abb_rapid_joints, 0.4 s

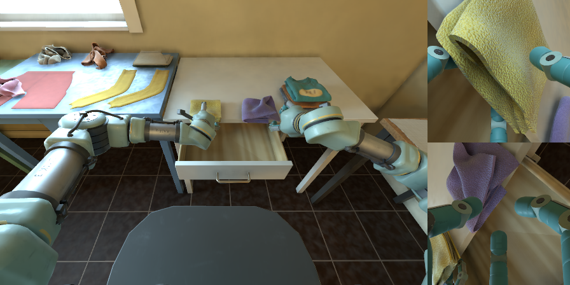R joints 58 52 -60 128 59 -100 -83, 570 -244 884, 79 0 -61, -61 0 -79, 36, tips 0 -26 146, 22 13 147, -22 13 147. L joints 77 18 -101 97 38 -91 -54, 663 37 813, 88 -1 -47, 47 0 88, 66, tips 0 41 147, 35 -22 147, -35 -20 146. Torso joints 261. Base. Head 0 49. Camera 104 -1 1294, 66 0 -75, 0 -100 0
T_ROB_R: MoveAbsJ [58.0,51.7,-60.1,128.2,59.4,-100.3,-83.2], vmax, fine, tool0;
T_ROB_R: g_MoveTo 35.6;
T_ROB_R: Set_thumb [0.0,-26.1,146.3];
T_ROB_R: Set_index [22.1,13.1,146.7];
T_ROB_R: Set_middle [-22.1,12.9,146.6];
T_ROB_L: MoveAbsJ [76.9,18.3,-101.5,97.4,38.2,-90.9,-54.5], vmax, fine, tool0;
T_ROB_L: g_MoveTo 66.1;
T_ROB_L: Set_thumb [0.0,40.8,146.8];
T_ROB_L: Set_index [35.3,-21.6,146.7];
T_ROB_L: Set_middle [-35.5,-20.4,146.4];
Set_torso [261.1];
Set_base [0.0,0.0,0.0];
Set_head [0.1,48.7];

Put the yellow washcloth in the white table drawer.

T_ROB_R: g_MoveTo 35.7;
T_ROB_R: Set_index [22.2,13.3,146.7];
T_ROB_R: Set_middle [-22.1,13.0,146.6];
T_ROB_L: MoveAbsJ [77.0,18.4,-101.4,97.6,38.3,-91.0,-54.6], vmax, fine, tool0;
T_ROB_L: g_MoveTo 54.2;
T_ROB_L: Set_thumb [0.0,33.9,146.1];
T_ROB_L: Set_index [27.8,-16.2,145.5];
T_ROB_L: Set_middle [-27.8,-15.7,145.3];
Set_base [0.1,0.0,0.0];
Set_head [-0.1,48.7];
